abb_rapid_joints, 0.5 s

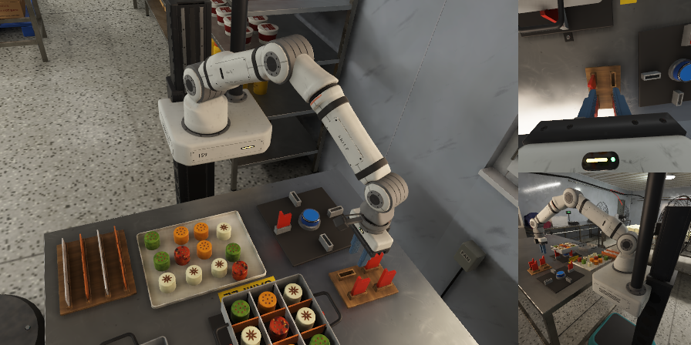R joints -18 52 69 0 60 109, 700 212 146, -1 -1 -100, -100 0 1, 30. Torso joints 539. Base. Camera 1141 -291 933, -67 32 -67, 36 93 8
MoveAbsJ [-18.4,52.0,68.6,-0.3,60.0,108.6], vmax, fine, tool0;
g_MoveTo 29.7;
Set_torso [538.7];
Set_base [0.0,0.0,0.0];

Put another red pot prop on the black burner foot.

MoveAbsJ [-18.4,58.9,57.7,0.0,63.4,109.3], vmax, fine, tool0;
